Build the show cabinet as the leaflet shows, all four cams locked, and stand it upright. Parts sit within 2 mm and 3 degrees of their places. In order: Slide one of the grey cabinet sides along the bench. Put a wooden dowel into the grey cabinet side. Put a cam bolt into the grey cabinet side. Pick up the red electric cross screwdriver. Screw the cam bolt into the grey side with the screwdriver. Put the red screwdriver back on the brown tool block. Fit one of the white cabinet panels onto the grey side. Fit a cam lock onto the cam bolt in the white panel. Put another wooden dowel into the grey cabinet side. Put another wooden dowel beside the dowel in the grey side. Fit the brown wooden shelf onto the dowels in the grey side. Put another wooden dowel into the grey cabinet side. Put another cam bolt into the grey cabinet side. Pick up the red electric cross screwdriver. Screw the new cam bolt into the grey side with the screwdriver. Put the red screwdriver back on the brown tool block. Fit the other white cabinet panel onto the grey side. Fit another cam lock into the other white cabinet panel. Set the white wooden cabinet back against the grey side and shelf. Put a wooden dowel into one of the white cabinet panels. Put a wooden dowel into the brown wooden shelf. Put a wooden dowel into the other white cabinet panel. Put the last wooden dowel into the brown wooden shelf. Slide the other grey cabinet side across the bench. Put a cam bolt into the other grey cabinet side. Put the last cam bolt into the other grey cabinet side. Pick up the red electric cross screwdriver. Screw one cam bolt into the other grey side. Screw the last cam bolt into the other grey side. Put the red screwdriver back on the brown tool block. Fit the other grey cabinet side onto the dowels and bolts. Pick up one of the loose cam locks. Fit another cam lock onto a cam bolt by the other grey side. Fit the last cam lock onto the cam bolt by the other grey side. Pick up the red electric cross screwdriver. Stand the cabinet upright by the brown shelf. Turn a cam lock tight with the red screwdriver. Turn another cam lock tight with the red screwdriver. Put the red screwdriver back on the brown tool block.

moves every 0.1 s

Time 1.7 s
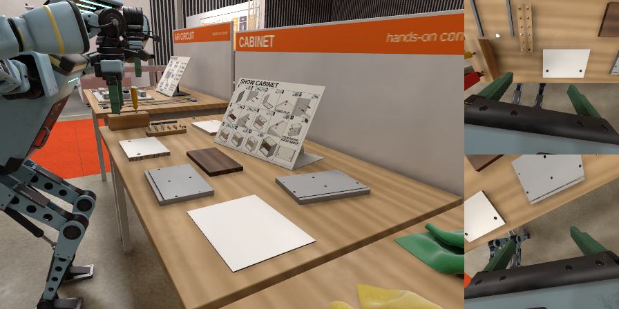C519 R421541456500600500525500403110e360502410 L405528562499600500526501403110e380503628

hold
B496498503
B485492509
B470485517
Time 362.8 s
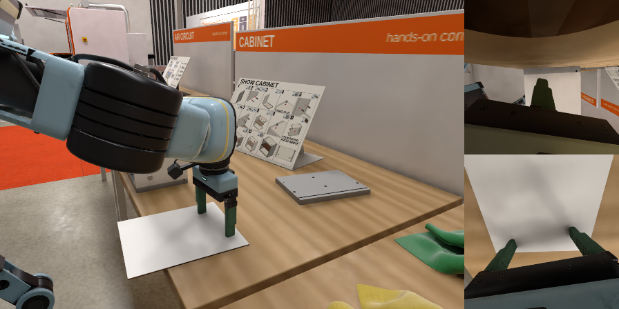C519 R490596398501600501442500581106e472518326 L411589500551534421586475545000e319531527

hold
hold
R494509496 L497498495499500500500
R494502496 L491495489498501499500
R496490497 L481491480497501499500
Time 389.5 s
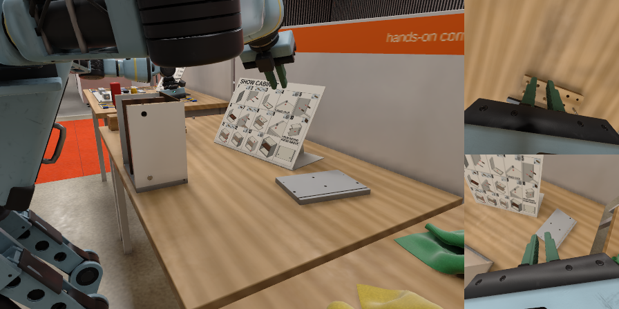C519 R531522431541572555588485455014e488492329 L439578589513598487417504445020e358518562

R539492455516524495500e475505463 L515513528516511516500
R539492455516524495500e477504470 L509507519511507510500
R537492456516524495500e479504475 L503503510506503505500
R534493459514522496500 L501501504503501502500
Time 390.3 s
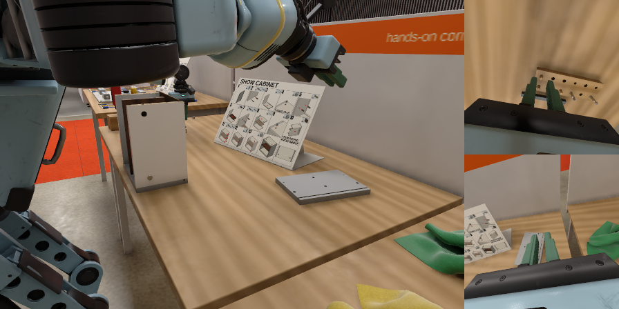C519 R553517405572550548555500417014e475496312 L442581596499600501412499453020e374519560

hold
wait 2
L500510500500500499500
L500520500499500498500
L500523500
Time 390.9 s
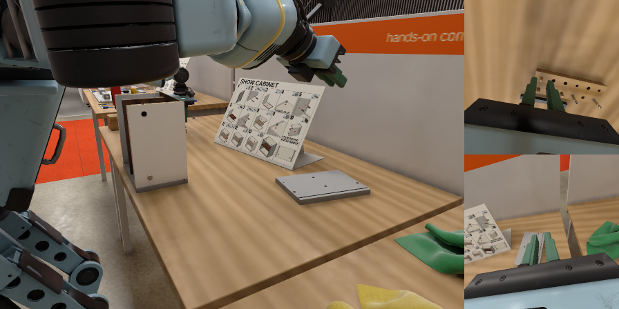C519 R553517405572550548555500416014e475496312 L442586596500600500412500453020e374521560

L500518500
L500510500
L500503500
hold
hold
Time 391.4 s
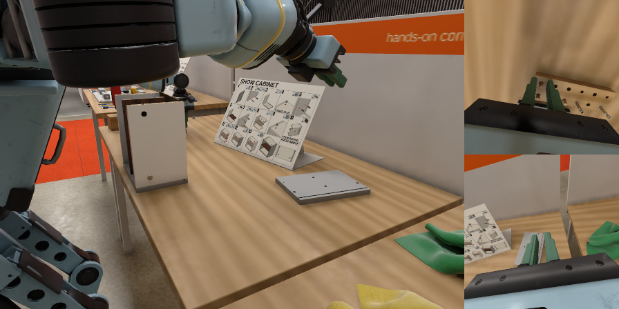C519 R553517405572550548555500417014e475496312 L442590596501600500412501453020e375523559

L500502500500500501500
L500503501
hold
hold
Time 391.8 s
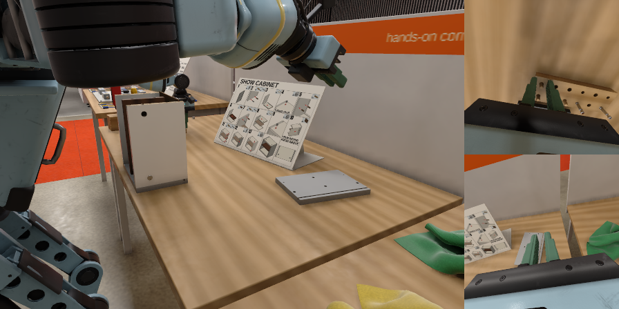C519 R553517405572550548555500417014e475496312 L442591596500600500412500453020e375523559

L500500500
hold
L500500500500500500480
hold
hold
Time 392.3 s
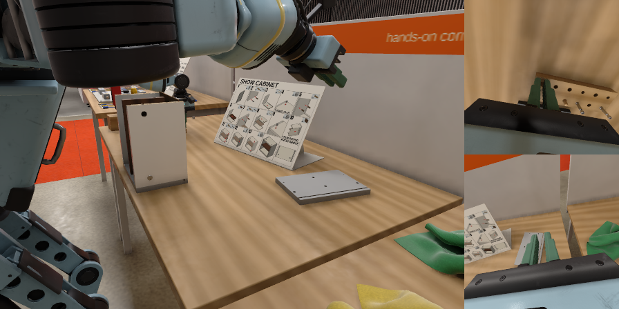C519 R553517405572550548555500417014e475496312 L442591596500600500412500453006e375523559

hold
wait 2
L500496500
L500490500
L500480499
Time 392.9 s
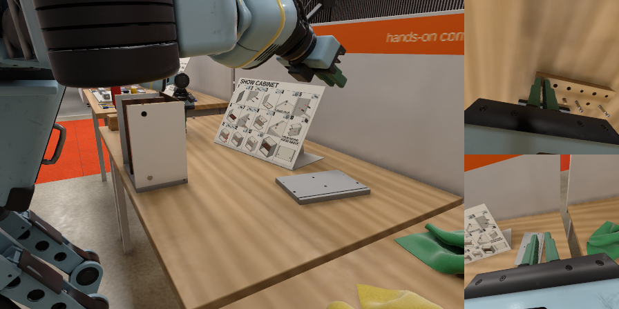C519 R553517405572550548555500417014e475496312 L442589596500600500412500453006e375522559

L500471496
L501463490500499500500e491484506
L501459482500497500500
L502456474500496500500
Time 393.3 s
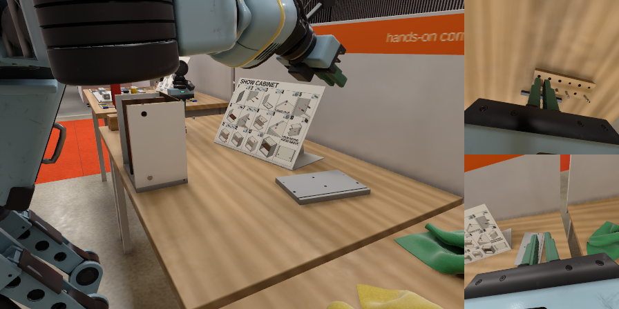C519 R553517405572550548555500417014e475495312 L442574592501600500413501451006e371516562

L502456469499495501500
L503455466499495501500
L503458463499495501500
L504464458500494500500
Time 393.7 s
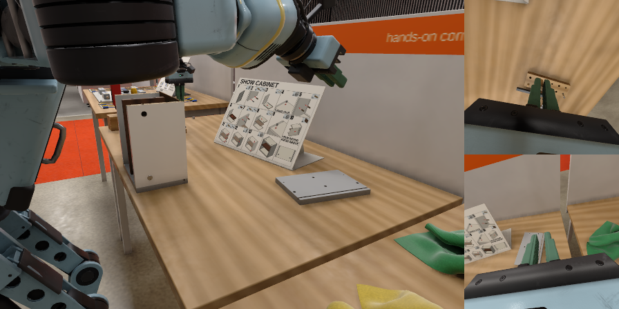C519 R553517405572550548555500417014e475495312 L443558579500600500416500445006e369512563

L504469453500493500500e504492501
L505473450499492500500e507489501
L505476449499492500500e511487500
L505479447499492500500e513482500
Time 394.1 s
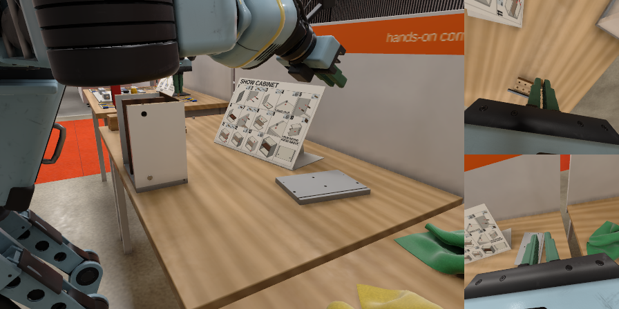C519 R553517405572550547555500417014e475495312 L446543557500600501424501436006e371508563

L505480445499492500500e515478499
L505481445499491500500e520477497
L505480446499491500500e523478495
L505481446499492501500e526477493
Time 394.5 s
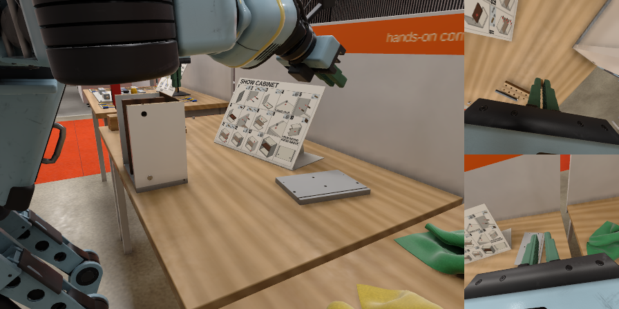C519 R553517405572550548555500417014e475495312 L448536537500600501431501427006e379498563

L506480446499492500500e529476490
L506480446499492500500e529474488
L505481446499492500500e531476485
L505480446499492500500e533480482
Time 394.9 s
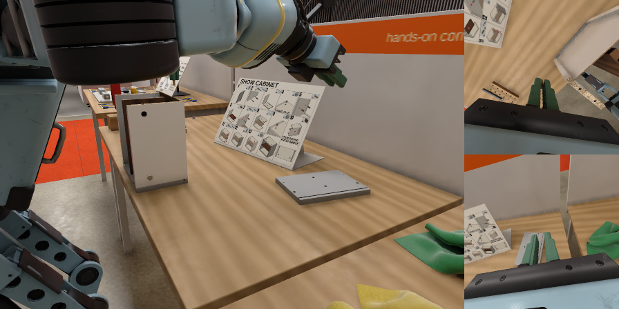C519 R553517405572550547555500416014e475495312 L450527514500600500440500420006e391488558

L505481446499492500500
L505481446499492500500e533477475
L505482446499491500500e530470472
L505484446500491500500e530473469
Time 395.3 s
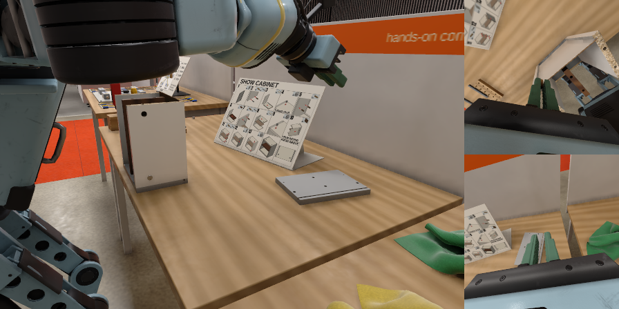C519 R553517405572550548555500417014e475495312 L453518487500600500453500412006e406477547

L505490446500492500500e532483466
L505499447499492500500e530490466
L505509449499492499500e527494466
L505520453500493499500
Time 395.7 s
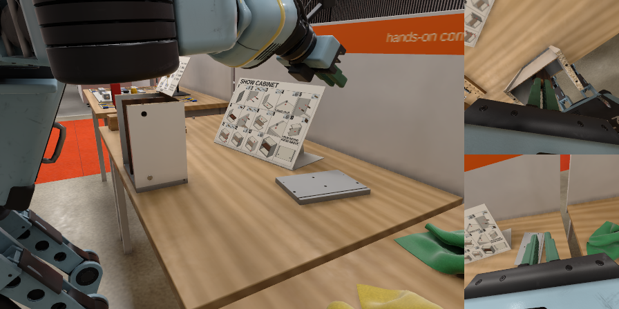C519 R553517405572550547555500416014e475495312 L455517465500600500464500407006e419472532

L504526459500494500500
L503522470499495500500
L502513481
L501506491
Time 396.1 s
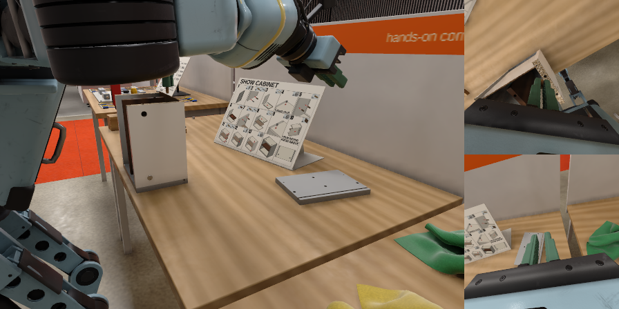C519 R554517405572550547555500416014e475495312 L457525452500600500470500404006e427475522

hold
L500500500500499500500
hold
hold
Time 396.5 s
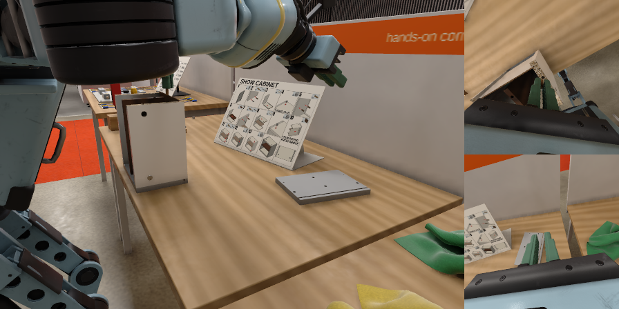C519 R553517405572550548555500417014e475495312 L457526450500600500471499404006e427475522

L499504500
L498508499
L498510498
L499508498
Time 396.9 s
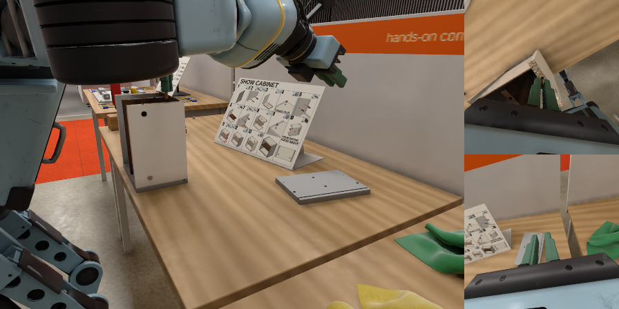C519 R553517405572550548555500417014e475495312 L456529450500600500471499404006e428476522

L500505499
hold
hold
hold
L500504500500500499500
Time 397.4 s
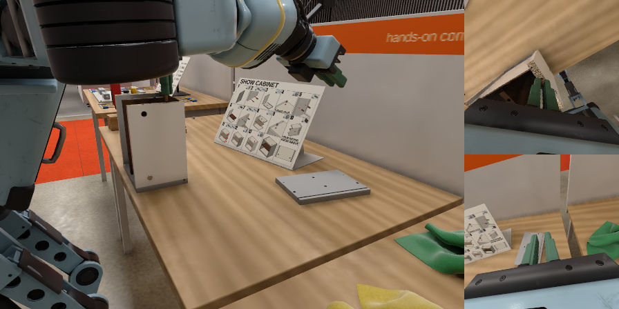C519 R553517405572550548555500417014e475495312 L456530449500600500471500404006e428477522

L500508500
L500510500
L500510500
hold
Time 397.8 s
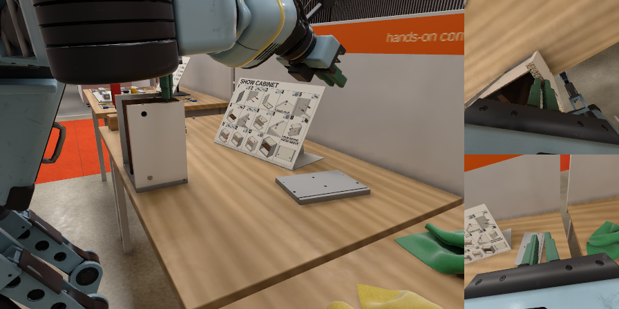C519 R553517405572550548555500417014e475495312 L456533449501600499471500404006e428479522

L499506500
L499506500
hold
hold
L499503500
L499501500
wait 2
